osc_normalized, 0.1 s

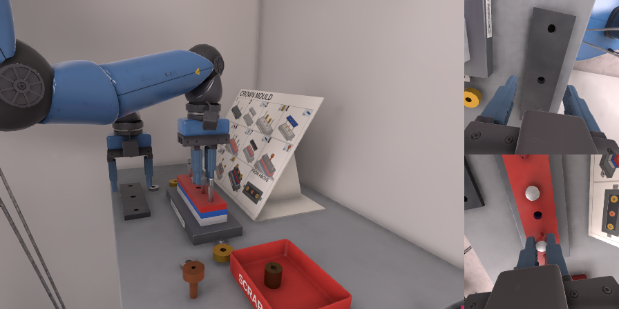R 446 4 958, 0 0 -100, 100 0 0, 16. L 314 156 907, 0 0 -100, -100 0 0, 68. Base. Camera 269 -539 1159, 39 88 -26, 92 -40 3

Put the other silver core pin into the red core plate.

[0.000, 0.001, -0.010, 0.000, 0.000, 0.000, 0.85, 0.000, 0.000, 0.000, 0.000, 0.000, 0.000, -0.45, 0.000, 0.000, 0.000]
